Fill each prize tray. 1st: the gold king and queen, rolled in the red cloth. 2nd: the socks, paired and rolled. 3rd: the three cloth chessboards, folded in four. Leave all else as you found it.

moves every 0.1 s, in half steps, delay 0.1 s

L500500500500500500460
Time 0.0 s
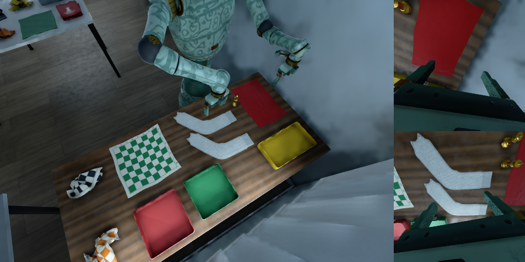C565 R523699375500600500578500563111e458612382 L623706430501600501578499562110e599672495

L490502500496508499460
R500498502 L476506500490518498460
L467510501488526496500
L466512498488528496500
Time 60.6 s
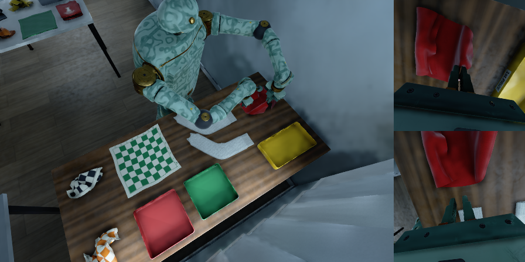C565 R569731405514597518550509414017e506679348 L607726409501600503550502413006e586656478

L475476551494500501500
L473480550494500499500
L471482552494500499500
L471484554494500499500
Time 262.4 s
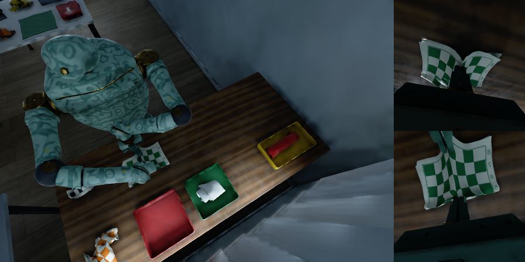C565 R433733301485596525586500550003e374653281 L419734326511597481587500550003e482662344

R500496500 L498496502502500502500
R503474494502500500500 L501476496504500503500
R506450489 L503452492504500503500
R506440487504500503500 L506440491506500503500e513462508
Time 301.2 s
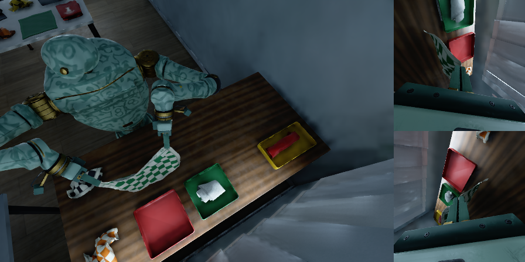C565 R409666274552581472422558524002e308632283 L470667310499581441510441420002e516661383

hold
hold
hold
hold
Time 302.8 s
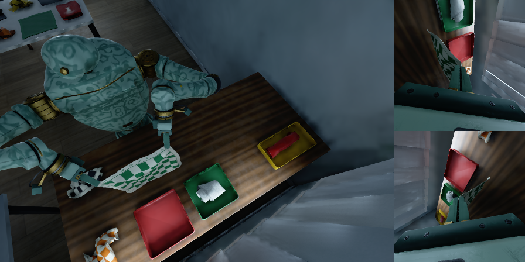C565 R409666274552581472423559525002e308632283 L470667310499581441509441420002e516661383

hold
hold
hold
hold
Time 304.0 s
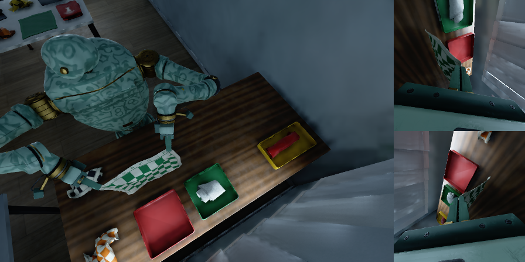C565 R412668269551582474423557529002e312633281 L473669305497582443510444418002e515663381

R500514498510506502500 L500514500506500503500
R486516522512506504500 L488516520508500503500
R480516533511506506500 L483516532510498504500
R480518533513506506500 L480518533511498506500
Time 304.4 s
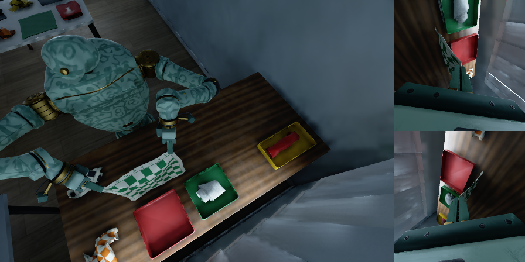C565 R411671271548585478423553536002e312634280 L472673307496585447511448416002e514665381

R483518532513506506500 L483518532511500506500
R483518532513506506500 L483518532512500504500
R481518531513506506500 L483518532513498506500
R481520531513506506500e495498503 L481520531513496506500
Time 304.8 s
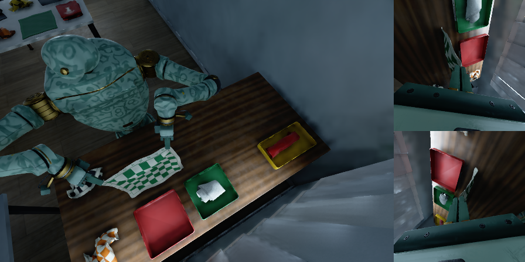C565 R406676278543589485423545545002e311635281 L467677314492589455514457411002e516663384

R483520530515508509500 L483520530513496506500
R485520528515508509500 L485520528513498506500
R485522528513508506500 L485522528513498508500
R483522528513508506500 L483524528513496506500
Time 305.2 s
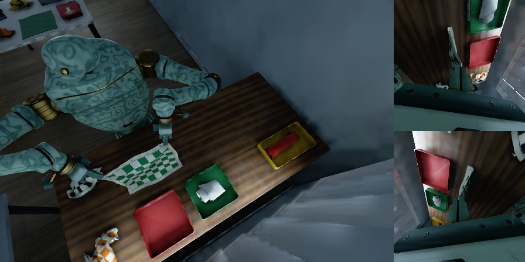C565 R403681284537592492424535554002e310636281 L464682320489592464519466408002e517663386

R483524528513506508500 L483524528513496506500
R485526526513506508500 L485526526513496506500
R487528526513506508500 L486528524511496506500
R486528524513506508500 L486528524511496506500
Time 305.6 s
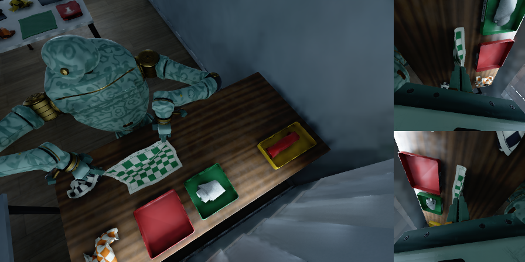C565 R400686289532595498425527560002e310637280 L461687325486595471522474406002e517663387

R486526524513506508500 L486528524513496506500
R486526524511506508500 L486526524513496506500
R486528524511506510500 L486526524513496504500e498514500
R486528524511506510500 L486528524513496504500
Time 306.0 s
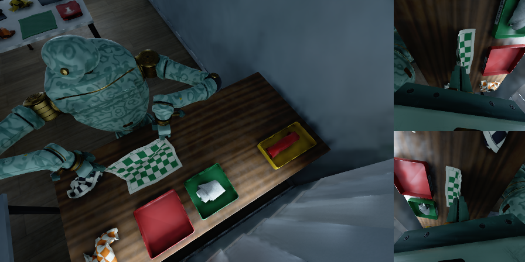C565 R397692294526596505426517566002e311640280 L458693330483596479526484405002e517665388

R486528524511506508500 L486528522513496506500
R486530524511506508500 L486530522513494506500
R486530522511506508500 L488530522513494504500
R488530522511506508500 L488530522513494504500
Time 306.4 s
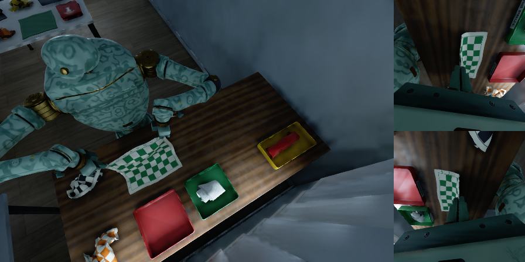C565 R394699300520597512429505570002e312643278 L455701335479597489531496405002e517669389

R488530522511508510500 L486530522513494504500
R488530522511508510500 L488530522512496504500
R486530522511506508500 L488530520512496504500
R486530522511506508500 L488532520513494504500
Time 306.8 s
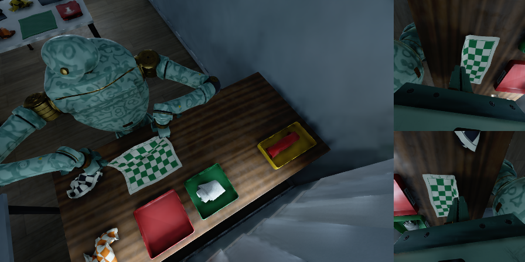C565 R391706304514597519433495574002e313646277 L452707340476597497534506406002e516672390

R486530522511506510500e507512495 L486530520513494504500
R488528520509506510500e511508496 L488528520512494504500
R494516513505504505500 L494518513
L497504506502500502500
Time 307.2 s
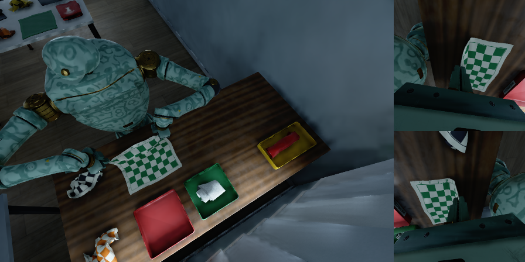C565 R389712308509596525436487576002e314649277 L450713344474596504538514408002e516675390

R498500502
L500498500500500500500
hold
hold
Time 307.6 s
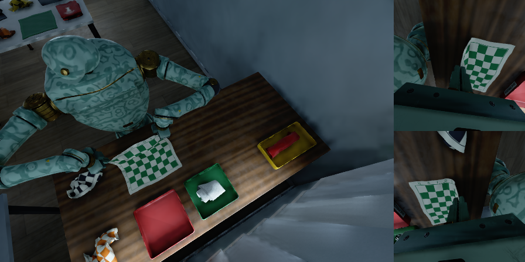C565 R389712308510596525437487576002e314649277 L450713344473596504537514408002e516675390

hold
hold
R508510489503506505500 L508510491506494499500
R518522479506510511500 L517522481512490500500
R522526475506512513500 L522526475514488500500
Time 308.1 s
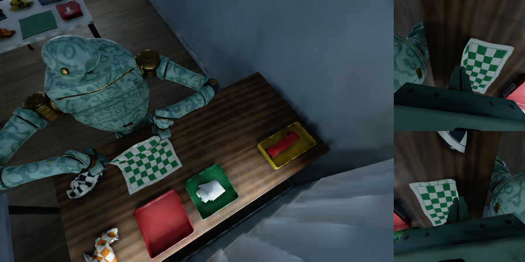C565 R391714306507596527440482578002e317650276 L452715342473596507541518411002e516676389

R522526475506512511500 L522526475514488500500
R520526475505510509500 L520526475511488498500
R519528473503508509500 L521528473509490497500
R519530473503508509500 L523528469508492499500
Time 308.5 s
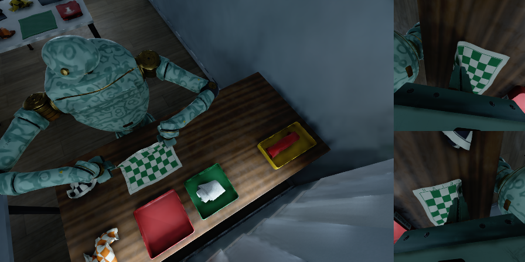C565 R395719301502595530447475581002e322652274 L456721337473595513548525416002e515677387

R521530473503508507500 L523530469508492499500
R521530473501506506500 L521530471506492499500
R521528473501506506500 L521528473507492497500
R521528473501506506500 L521528473507492497500
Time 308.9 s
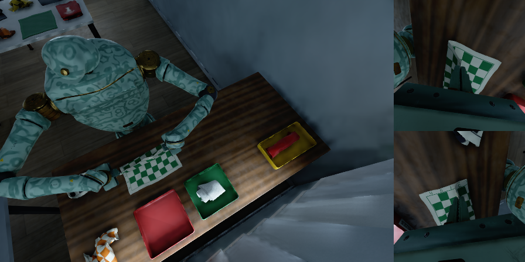C565 R399726295498595532453471583002e329655273 L461727330472595518552530420002e513679383

R519530473501508506500 L521530471507492497500
R519532473501508506500 L519530473507492497500e483518483
R519532473501506506500 L519530473507490497500
R517532472501506506500 L519530473505490497500
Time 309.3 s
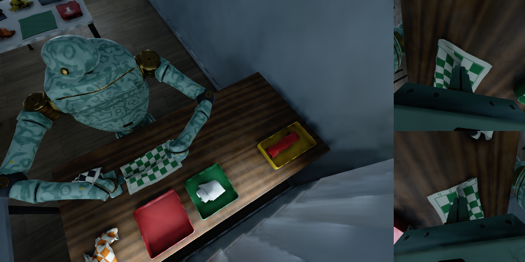C565 R404733289495594534459467585002e336658272 L465734324473594522558534425002e510682379

R517532472499508506500 L519532471505492497500
R517532472499508506500 L519532473505492497500
R516530474499508508500 L516532474505492495500
R516532474497510508500 L516532474505490495500
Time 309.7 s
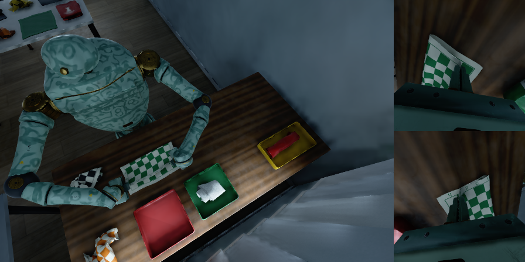C565 R408741282492593535466464587002e346663273 L470742317474593524564536432002e505685373

R514530476495512507500 L514528476505490495500
R507518485 L509518485
hold
R500498502
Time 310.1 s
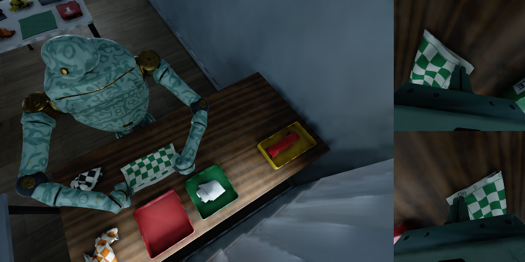C565 R410745278490594534472465589002e350665274 L472746314475593526567536435002e502687370

hold
hold
hold
R503506496500506502500 L505504497500494498500
R503512492499510504500 L510512491503490496500
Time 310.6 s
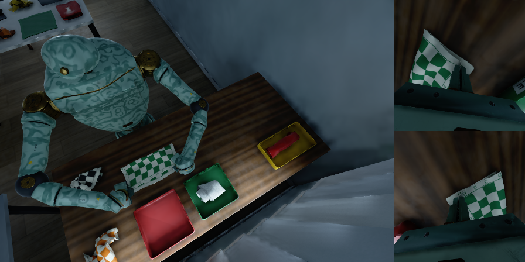C565 R410745278490594534472465590002e350666274 L472746314475594525568535436002e502687370

R506512491500508502500 L510512489
R505508493 L508508491
R503504496
L500500500498498500500
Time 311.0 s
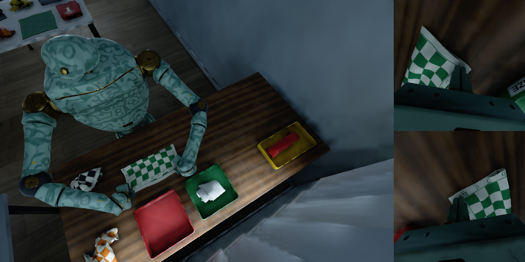C565 R411748277491594534477465591002e352667274 L474749312475593525571535439002e500688368

hold
hold
R499498494492500497518 L505498497495500495518
R502496488487500494500 L510496491489500492500
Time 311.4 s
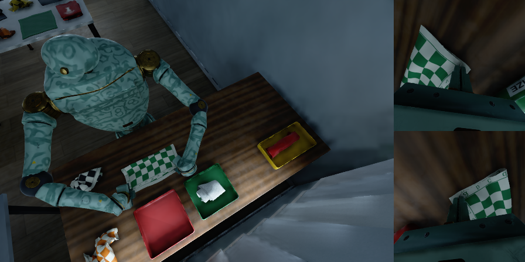C565 R412748276491594533477465591002e351667274 L474749312475594524571534439002e501688369

R502496490 L507496493491500494500
hold
hold
R500498502
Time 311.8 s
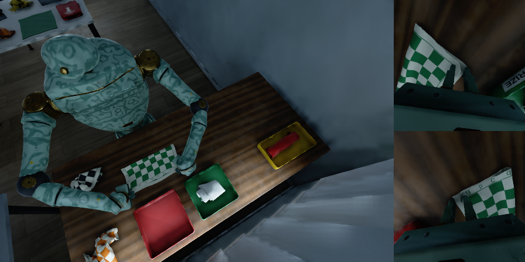C565 R412747275493596528476471593020e350666274 L475748310479596519572529437020e502688370

hold
hold
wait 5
R502500490487500494500 L507500493489500494500
R504500478478500486500 L516500487478500488500
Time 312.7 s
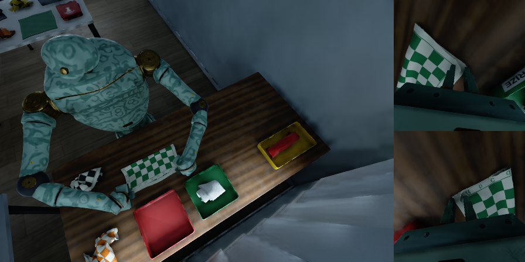C565 R412747275493596528476471593020e350666274 L475748310479596519572529437020e502688370

R504496474478500486500 L519498483478500488500
R506494477483500491500 L519494483484500489500
R505488485491500494500 L514488488489500492500
R501482494495500495500 L507480495
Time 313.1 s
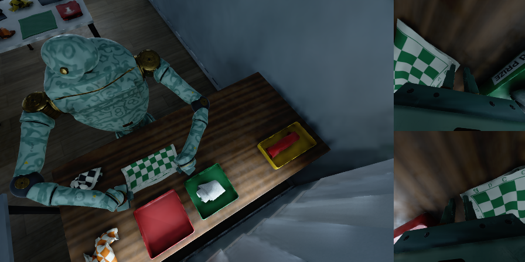C565 R413747269502599513474488596020e345664273 L480748306487599505574513434020e504688374

R500472498 L502470498496500497500
R500466498496500499500 L500468498496500497500
R500476500 L500478500
hold
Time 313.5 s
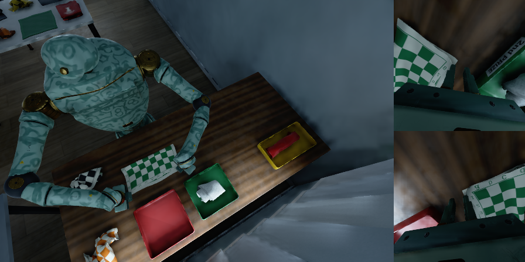C565 R413741268504599510474491596020e344661273 L480742306489599502574509434020e506685375

hold
hold
R498494500498484498512 L472492509496490499513
R496490499497470495500 L446486517494478497500
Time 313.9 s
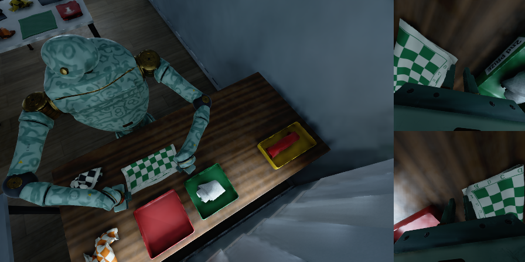C565 R413741268504599510473491596025e344661273 L480742306489599501575509434020e506685375

R494488501497464495500 L436484522495474495500
R496490501497462495500 L438486520495474493500
R496490501495462495500 L438490516495474495500
R496492501495464495500e496484499 L439494512495474495500
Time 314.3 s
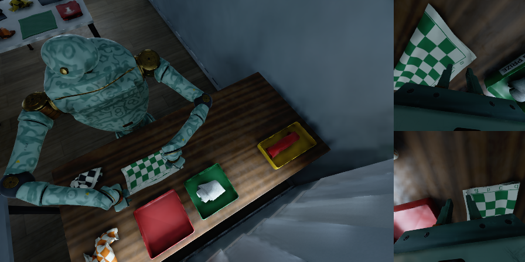C565 R412738268505600508444496583032e342659273 L465739310495600494588502452033e506684375

R498494502497464495500 L439496510496474497500
R497496504497464495500 L440498508498474500500
R497496504496464497500 L440498506498474502500
R497498504498462498500 L440498506500474502500e479506470
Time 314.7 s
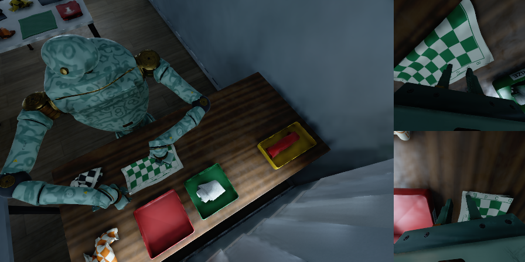C565 R411737269505600507424500565032e341656273 L452738312497600491595500470033e503684370

R497500506500462500500 L442500505500472500500e475506467
R497500506502464500500 L443500503500472500500
R497498506502464500500 L443498501498474500500
R497500508500462500500 L443498501498474500500
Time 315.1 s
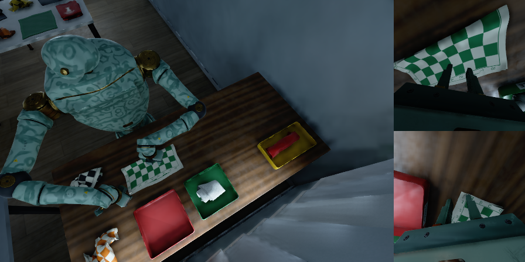C565 R411738270503600509409499541032e342656273 L439738312500599490599499490033e497684362

R497502508500462498500 L441500500498472502500
R497502508502464498500 L441500498500472502500
R497502508502464500500 L442498496500474500500
R499502508500462500500 L442498494498474500500
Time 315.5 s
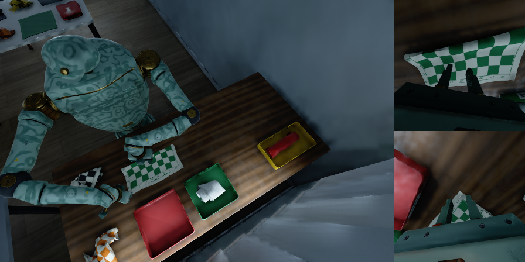C565 R410738271501599510401500517032e343655273 L428738312501599489600500508033e491684356

R500504510500462500500 L440500494498474502500
R500504512500464500500 L440500494498474502500e451500467
R500506510502464500500 L438502494500476500500e444502468
R498506510502462500500 L437506491500476500500
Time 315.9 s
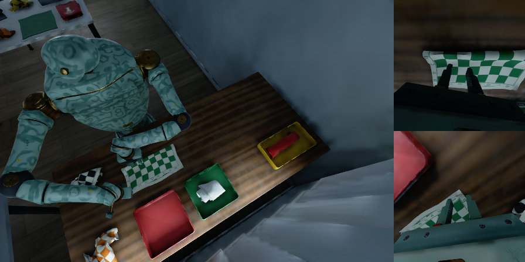C565 R410739273498599511401499489032e345655273 L416738310504599488596500527033e481682348

R498508512500462500500 L437512487500478500500
R500508512500464498500 L435516487500478502500
R502510512502464498500 L436518485500478502500
R500510512502466500500 L438518485498480500500
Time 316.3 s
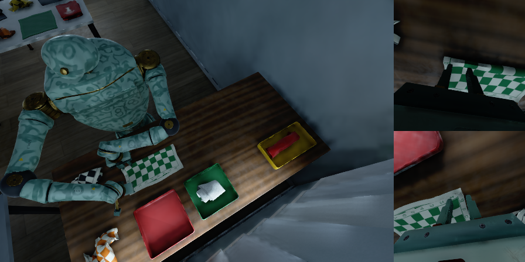C565 R410742276495599511409500458032e348655273 L400742307506599490589500545033e464683340

R499506508500478500500 L461512491498488500500
hold
hold
hold
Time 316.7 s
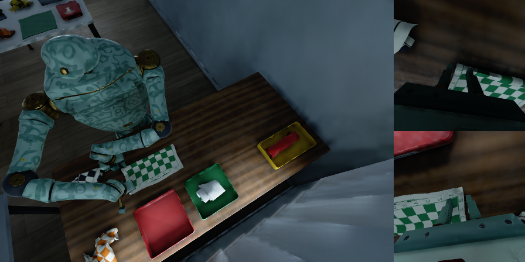C565 R410742277494599510414500450032e349656273 L395744306507599489586500550033e458684339

R500508500 L500508500
R498518500 L500516498
R498522500 L500520498
R498522500 L500520498
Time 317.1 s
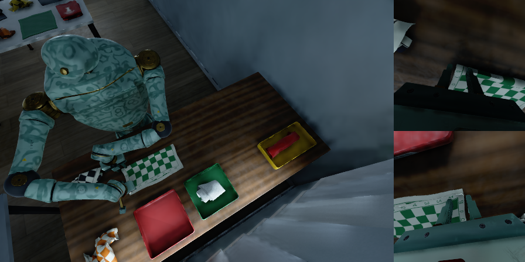C565 R410745276494599511413500450032e349657273 L395746306506599489587500550033e458685340

R498522500 L502520500
R498520502 L502520500
R500512502
L500504500
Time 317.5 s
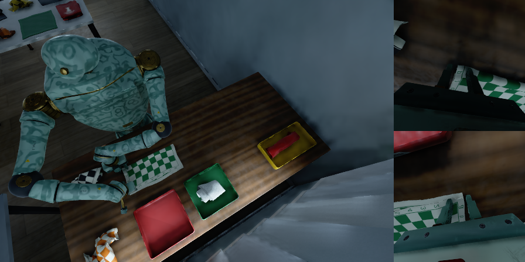C565 R410749276494599511413500450032e350660273 L395750305506599489587500550033e458688341

hold
L500500500
hold
hold
R500506500 L500502500
L500504500
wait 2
R498508502500500502497 L500504500500500500497
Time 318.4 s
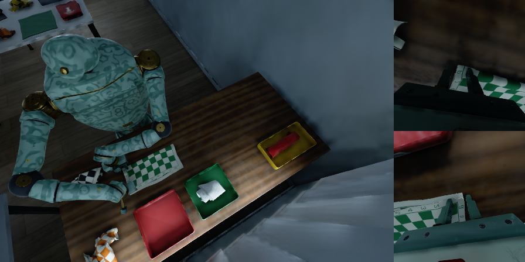C565 R410749276494599511413500450032e350660273 L395750305506599489587500550033e457688341

hold
L500504500500500502497
R498506500500500500497
L500504500500500500497
